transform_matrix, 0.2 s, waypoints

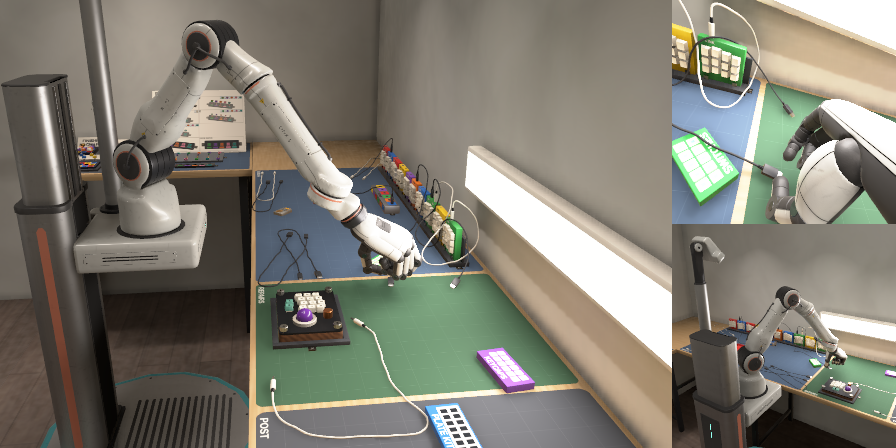R 653 -197 27, 8 25 -97, 96 -29 0, 13, tips 24 42 155, 24 91 157, 9 62 105, -14 57 93, -31 56 84. Base. Camera 354 -1505 659, 12 93 -35, 99 -12 1
matrix: 0.283 0.956 0.077 0.653 0.924 -0.293 0.245 -0.197 0.257 0.002 -0.966 0.027; gripper: 0.013; thumb: 0.024 0.042 0.155; index: 0.024 0.091 0.157; middle: 0.009 0.062 0.105; ring: -0.014 0.057 0.093; little: -0.031 0.056 0.084
base: 0.000 0.000 0.000

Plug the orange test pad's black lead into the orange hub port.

matrix: 0.222 0.973 0.056 0.657 0.945 -0.229 0.235 -0.184 0.241 0.001 -0.970 0.012; middle: 0.008 0.062 0.105; ring: -0.014 0.058 0.094
